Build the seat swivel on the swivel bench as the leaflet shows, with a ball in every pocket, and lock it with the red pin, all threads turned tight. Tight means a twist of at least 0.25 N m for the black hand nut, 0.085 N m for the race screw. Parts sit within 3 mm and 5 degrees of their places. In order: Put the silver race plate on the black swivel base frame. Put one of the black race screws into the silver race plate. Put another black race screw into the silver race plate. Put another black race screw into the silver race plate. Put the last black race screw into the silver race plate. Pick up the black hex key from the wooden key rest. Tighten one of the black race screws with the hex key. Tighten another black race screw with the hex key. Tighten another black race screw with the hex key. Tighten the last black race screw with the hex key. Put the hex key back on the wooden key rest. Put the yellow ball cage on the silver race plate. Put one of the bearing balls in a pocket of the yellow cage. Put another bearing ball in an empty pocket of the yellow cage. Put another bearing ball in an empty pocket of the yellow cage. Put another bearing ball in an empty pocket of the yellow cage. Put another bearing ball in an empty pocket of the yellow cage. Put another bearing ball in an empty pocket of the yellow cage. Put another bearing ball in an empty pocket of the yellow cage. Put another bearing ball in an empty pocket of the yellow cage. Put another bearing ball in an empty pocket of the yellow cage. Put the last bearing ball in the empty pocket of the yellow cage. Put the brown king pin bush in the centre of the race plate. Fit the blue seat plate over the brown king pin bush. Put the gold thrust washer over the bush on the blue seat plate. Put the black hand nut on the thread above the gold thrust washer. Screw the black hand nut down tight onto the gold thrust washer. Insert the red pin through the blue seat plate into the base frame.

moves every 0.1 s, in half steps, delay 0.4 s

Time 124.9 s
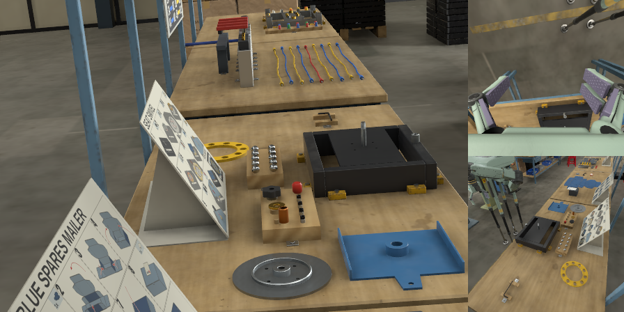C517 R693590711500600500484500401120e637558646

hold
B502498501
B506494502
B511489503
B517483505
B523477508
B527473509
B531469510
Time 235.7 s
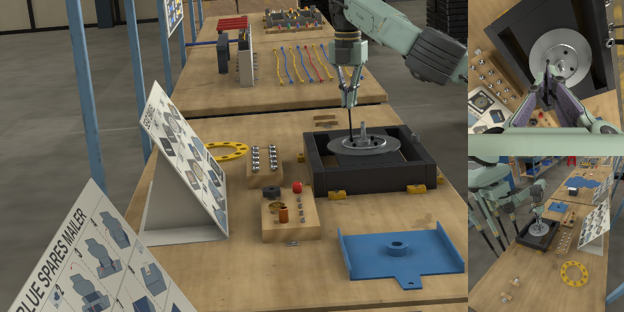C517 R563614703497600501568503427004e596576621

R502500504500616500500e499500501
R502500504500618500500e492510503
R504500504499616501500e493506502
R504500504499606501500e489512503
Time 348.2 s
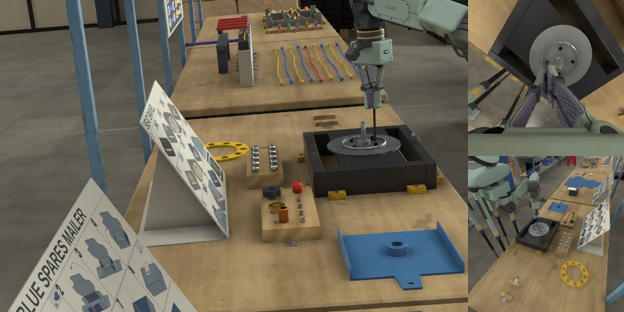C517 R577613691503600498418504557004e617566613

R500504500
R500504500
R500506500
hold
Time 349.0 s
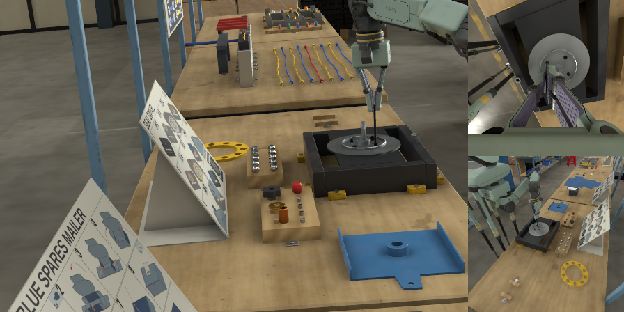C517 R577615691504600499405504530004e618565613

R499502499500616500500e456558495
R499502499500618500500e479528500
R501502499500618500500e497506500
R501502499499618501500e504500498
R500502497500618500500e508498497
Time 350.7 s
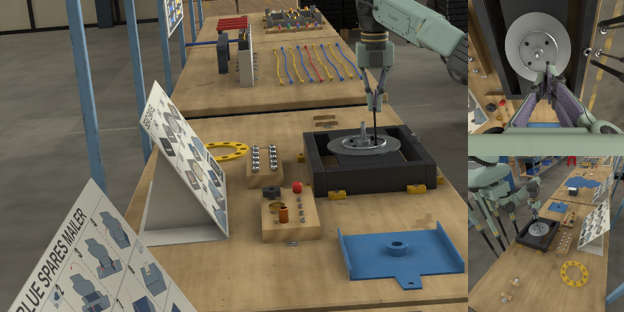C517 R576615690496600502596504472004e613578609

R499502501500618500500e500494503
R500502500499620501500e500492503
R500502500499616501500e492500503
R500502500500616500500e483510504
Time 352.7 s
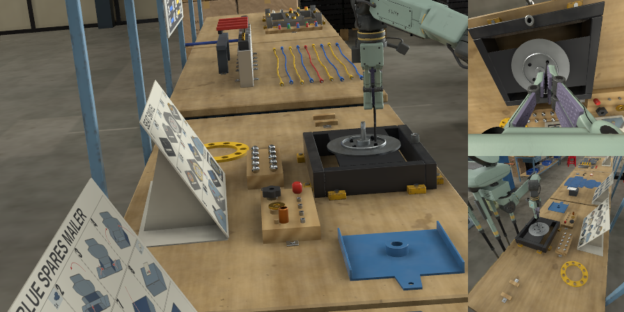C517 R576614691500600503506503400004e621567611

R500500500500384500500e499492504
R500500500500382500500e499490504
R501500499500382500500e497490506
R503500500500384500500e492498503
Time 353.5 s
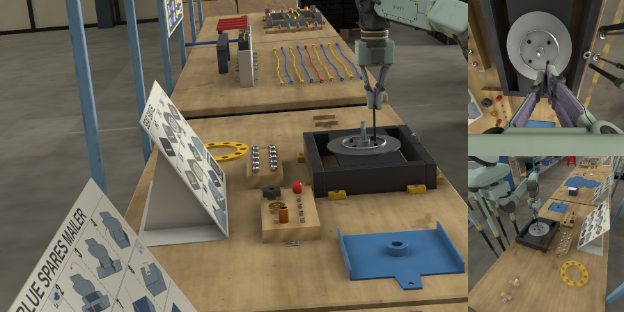C517 R577613690496600499594504534004e620566612

R501500501500382500500e490498505
R500500503500382500500e492498503
R500500503500382500500e495498503
R501500501500382500500e499498501
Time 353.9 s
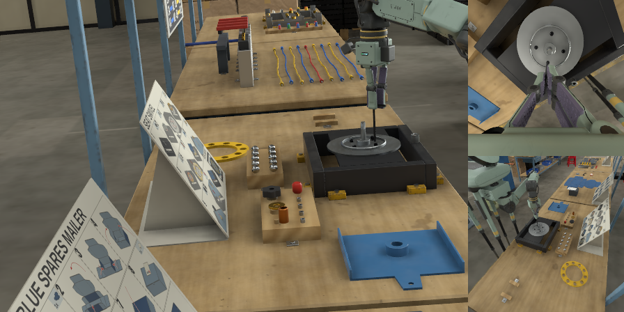C517 R577614690498600497546504589004e618566613

R500500500500382500500e500500500
R499500501500384500500e499504499
R499500501500390500500e501502499
R499500501500430500500
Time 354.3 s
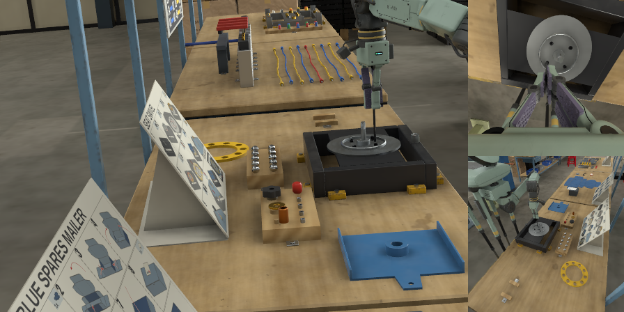C517 R577614691502600497450504586004e617565613

R500502500
R500502500500496500500
R500504500
R500506500
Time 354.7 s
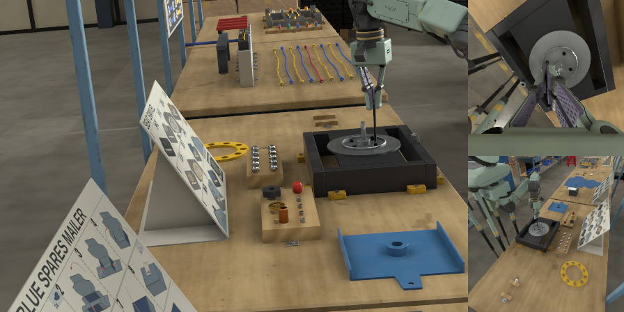C517 R577614691503600499406504534004e618565613

R500506500
R500504500
hold
hold
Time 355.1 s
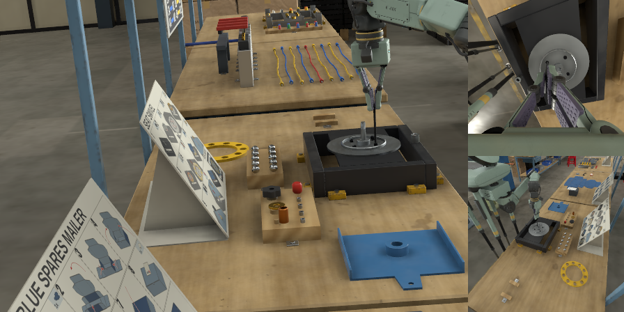C517 R577615691504600499405504530004e618565613

R500502500500548500500
R501500499500596500500e454562491
R501500499500612500500e457558494
R499500499501616499500e481528497
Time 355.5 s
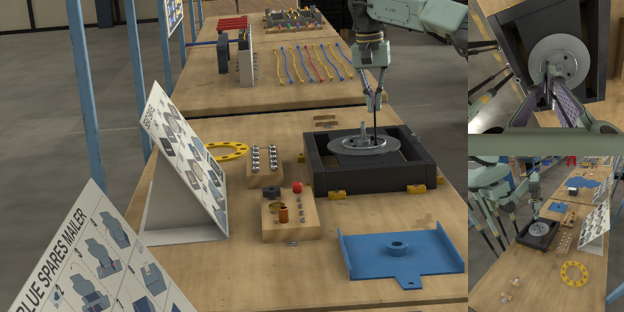C517 R577615691504600499405504530004e618565613

R500500500500616500500e499504499
R501500499500614500500e504500498
R500500497500616500500e505502497
R499500499501612499500e507502495
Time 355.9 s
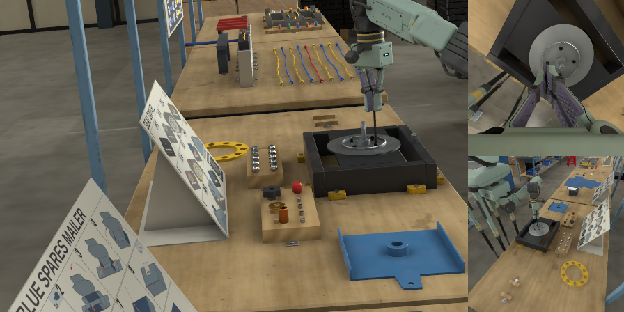C517 R577615691502600497454504589004e611575612

R499500499500614500500e510500495
R499500499500614500500e510502495
R499500499500616500500e508506494
R499500499500614500500e507504495
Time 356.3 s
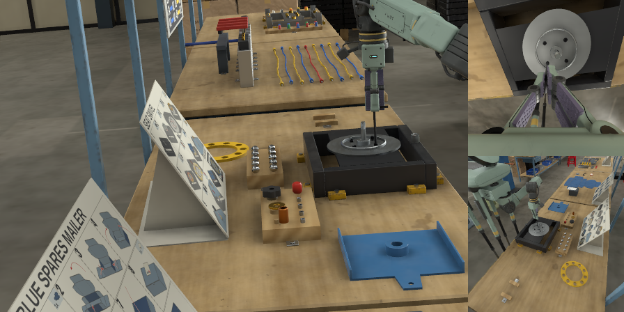C517 R577615690498600497546504588004e612575611

R500500500500614500500e505504497
R499500501499614499500e504502496
R497500500499614499500e504502496
R499502499500616500500e505504497
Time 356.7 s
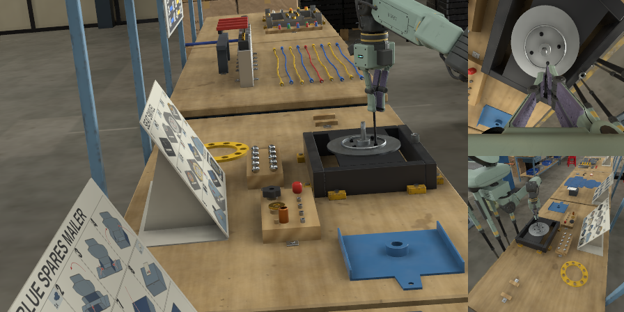C517 R577615690496600499595504532004e614576610

R500500500499614501500e500508497
R499500501499608501500e499502499
R499500501500582500500e497502500
R500500500500552500500
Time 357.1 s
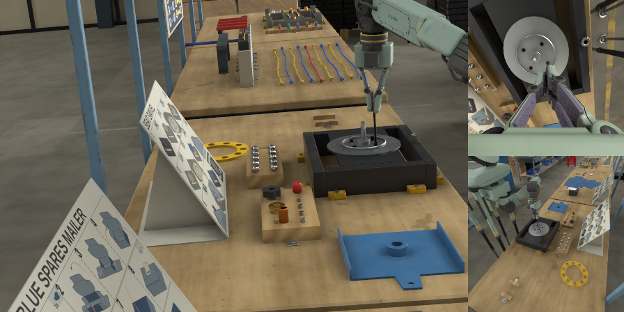C517 R576615690497600502586504448004e615577609

R500500500499540501500e497502500
R500500500499538501500e507488501
R500500500500536500500
R500500500500536500500e492510500
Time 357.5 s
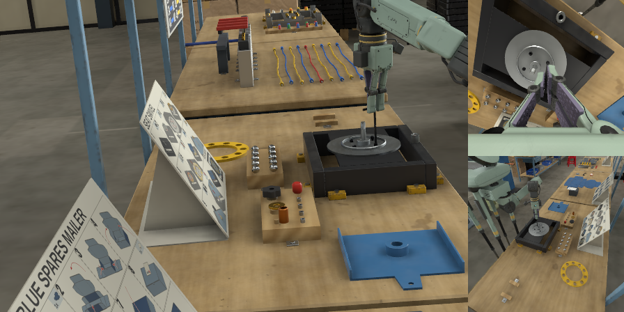C517 R576615690499600504536504407004e613579609

R499500501500536500500e497500500
R499500501500536500500e504488501
R500500500499538501500e501494501
R500500500499538501500e503494500
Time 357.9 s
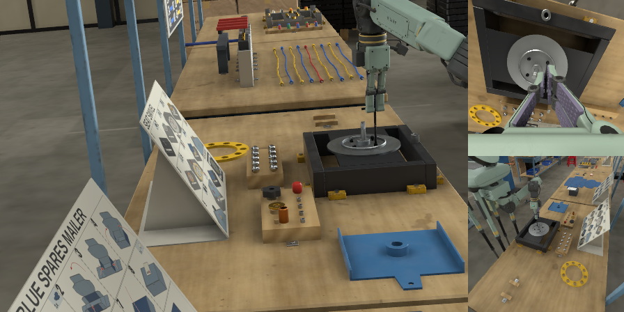C517 R576615691500600504509504401004e613579609

R500500500500536500500e507488501
R500500500500536500500
R500500500500538500500
R500500500500538500500e486516501
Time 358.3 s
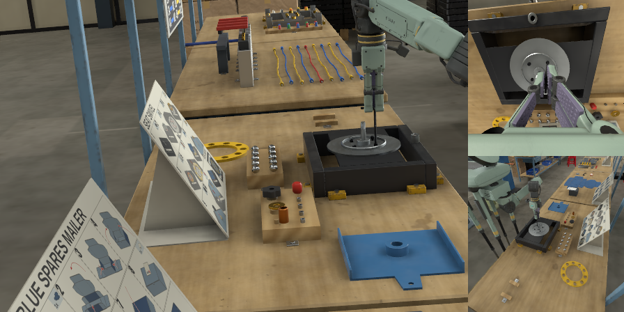C517 R576615691501600504481504402004e613578610

R500500500500536500500e499498501
R500500500499536501500e504488501
R500500500499538501500e499496501
R500500500500536500500
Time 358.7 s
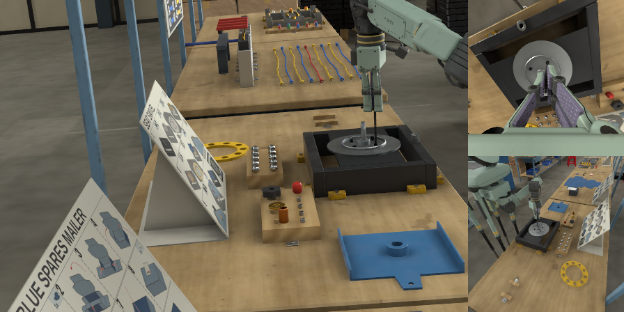C517 R576615691502600504457504410004e612579610

R500500500500536500500
R500500500500538500500
R501500501500536500500
R501500501500532500500
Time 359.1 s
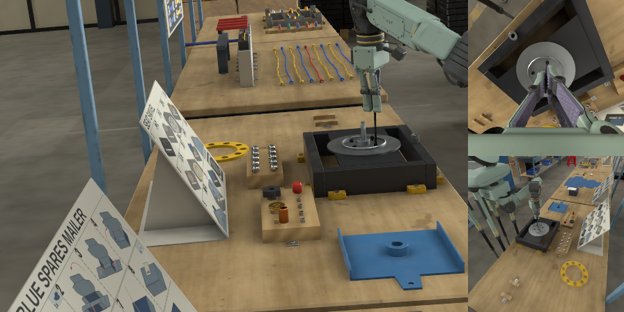C517 R576615691503600503432504427004e611579610

R500500500500522500500
Re500500500
R500500500
hold
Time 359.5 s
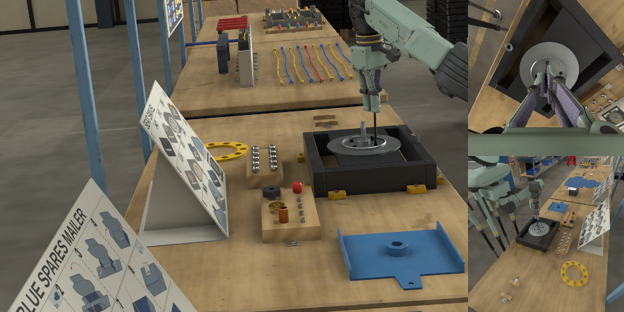C517 R576615691503600502417504445004e607584611

hold
R500500500500492500500
R500500500500488500500
R500498500500492500500
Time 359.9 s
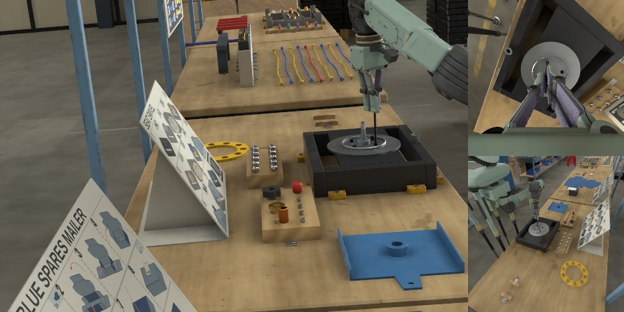C517 R576615691503600502415504448004e607584611

R500496500
R500492500
R500492500500492500500
R500494500500452500500
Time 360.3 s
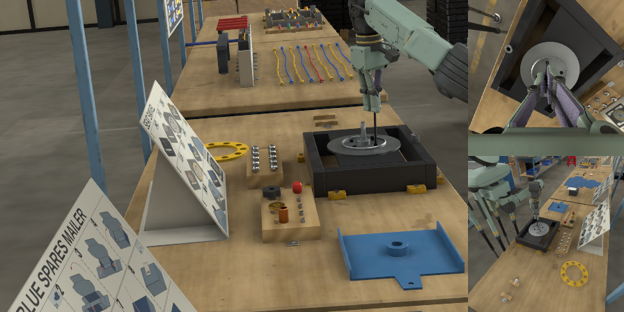C517 R576615691503600502418504443004e607583611

R499498499500410500500e548446494
R499498499501392501500
R499498499501388501500
R499500499500388500500e538458502
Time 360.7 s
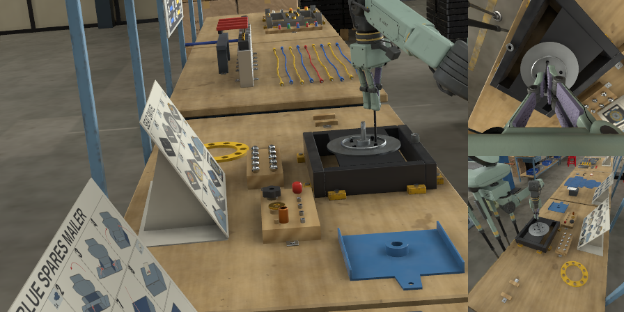C517 R576614691503600503434504425004e609581611

R500500497500386500500e517486499
R501500499500386500500e510494498
R501500499500386500500e510490501
R501500499500388500500e506492503
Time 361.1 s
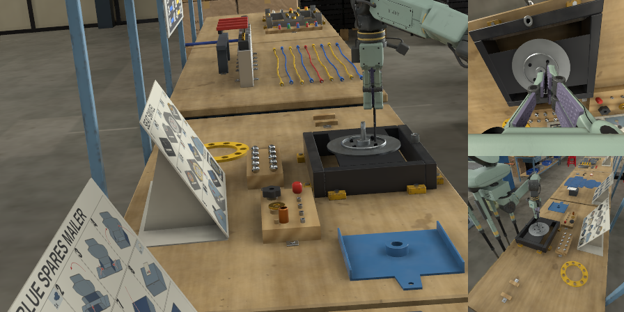C517 R576614691500600504501504400004e620568611

R500500500500394500500e500498500
R500500500500436500500e497500500
R500502500500478500500
R500504500
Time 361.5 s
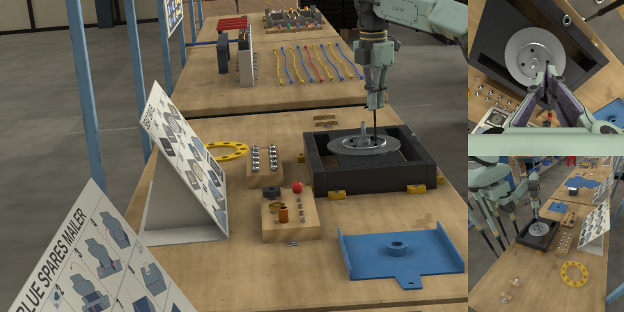C517 R576614690497600502576504435004e622567611

R500504500
R500506500
R500508500
hold
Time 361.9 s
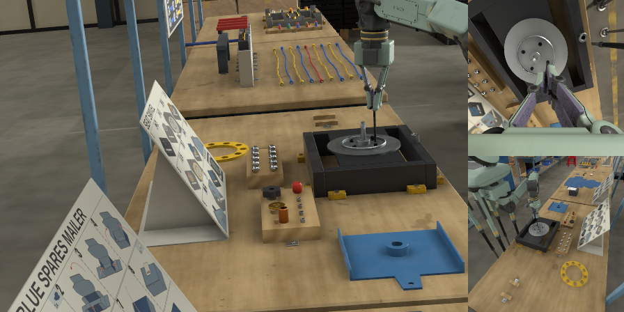C517 R576614690497600501591504460004e621567611

hold
hold
R500500500500514500500
R500500500501530501500
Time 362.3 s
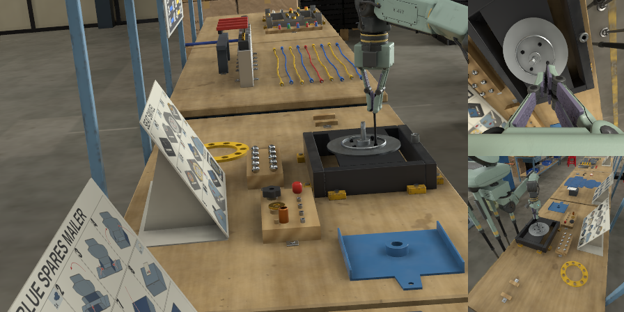C517 R576615690497600501591504460004e621567611

R500500500500538500500
R500500500500538500500
R500500500500536500500
R499500501500536500500
R499500501500536500500
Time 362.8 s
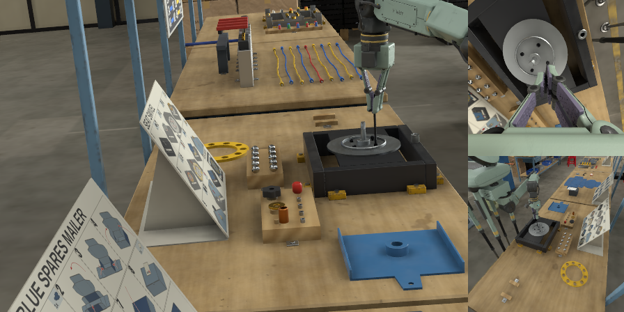C517 R576615690496600502584504447004e619571610

R500500500500536500500
R500500500500538500500e487518499
R500500500500538500500e497504500
R500500500500536500500e506490503
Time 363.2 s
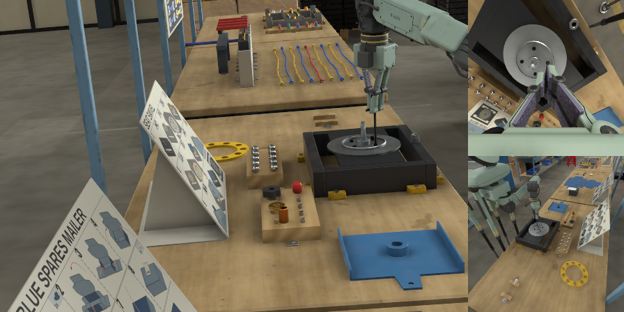C517 R576615690497600503567504425004e615577609

R500500500500536500500
R500500500500536500500e501494501
R500500500500536500500e510484501
R500500500499536501500
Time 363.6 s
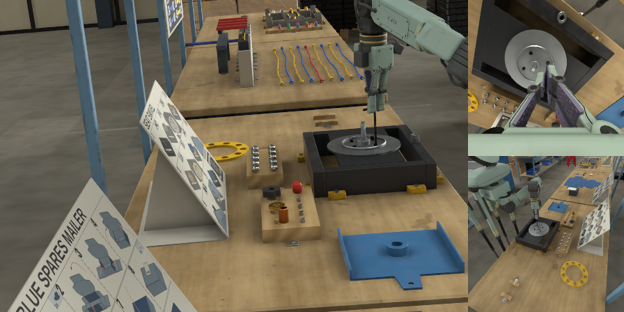C517 R576615691498600504540504408004e614578609

R500500500499536501500e490510502
R499500501500536500500e496500502
R500500500500536500500e504490501
R500500500500536500500
